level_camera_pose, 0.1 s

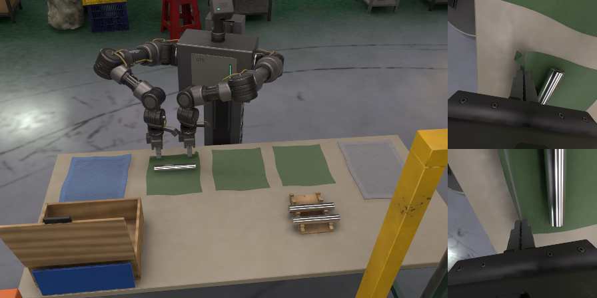R -270 1221 1462, 0 100 -1, 11 -1 -99, 2. L -134 1221 1475, 0 100 0, 12 0 -99, 2. Base. Camera 1259, 1 63 78, 100 -1 0
R433805615500600499511499401002 L466805619500600500512500401002 B500500500

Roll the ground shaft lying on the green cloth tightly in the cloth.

R433802613500600499511499401004 L467802616500600500512500401000
